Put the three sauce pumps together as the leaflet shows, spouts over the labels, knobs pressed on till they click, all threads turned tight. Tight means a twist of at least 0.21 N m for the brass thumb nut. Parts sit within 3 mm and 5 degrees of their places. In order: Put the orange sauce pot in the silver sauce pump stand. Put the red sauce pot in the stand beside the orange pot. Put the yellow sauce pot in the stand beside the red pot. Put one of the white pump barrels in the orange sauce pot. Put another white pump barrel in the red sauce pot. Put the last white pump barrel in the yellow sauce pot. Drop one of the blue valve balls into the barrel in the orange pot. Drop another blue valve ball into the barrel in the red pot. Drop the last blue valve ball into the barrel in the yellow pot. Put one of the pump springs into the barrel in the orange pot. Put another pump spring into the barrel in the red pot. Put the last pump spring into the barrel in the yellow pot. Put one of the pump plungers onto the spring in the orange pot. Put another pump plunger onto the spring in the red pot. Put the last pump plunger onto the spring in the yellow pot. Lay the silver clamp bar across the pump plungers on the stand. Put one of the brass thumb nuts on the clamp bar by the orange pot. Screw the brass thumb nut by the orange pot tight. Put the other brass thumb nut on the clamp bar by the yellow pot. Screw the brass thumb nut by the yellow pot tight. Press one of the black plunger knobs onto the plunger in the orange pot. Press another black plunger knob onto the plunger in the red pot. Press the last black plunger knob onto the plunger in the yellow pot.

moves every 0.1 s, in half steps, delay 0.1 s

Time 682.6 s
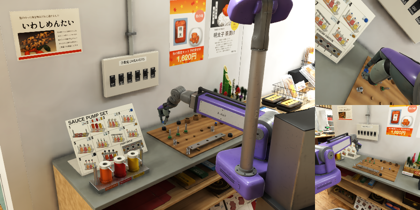C521 R508685670501600500436501576000t515535622i516560622m507532570r492528564l483531557e548638635

R452484437500480502500
R450484435498480502500
R452482435498482500500
R454482435498482500500
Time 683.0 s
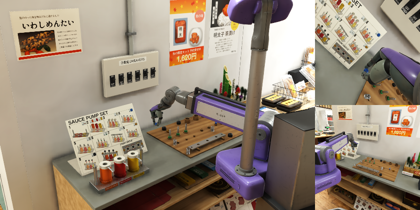C521 R499683659500600501427500569000t515535622i516560622m507532570r492528564l483531557e542635627

R454482435500482502500
R454484433500480502500
R456486431500480500500
R456488431498480500500
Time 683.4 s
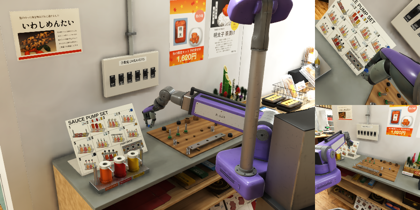C521 R489680646500600501419500559000t515535622i516560622m507532570r492528564l483531557e535633619

R456490433498482500500
R456494433498482502500
R456496431500482502500
R456498431500480502500
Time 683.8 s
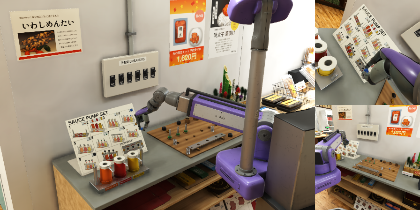C521 R479678630501600500412501547000t515535622i516560622m507532570r492528564l483531557e528631611

R454500431498480500500t503517493i502488497l501500500
R454504431498480500500
R456508433498482500500
R456512433500482502500
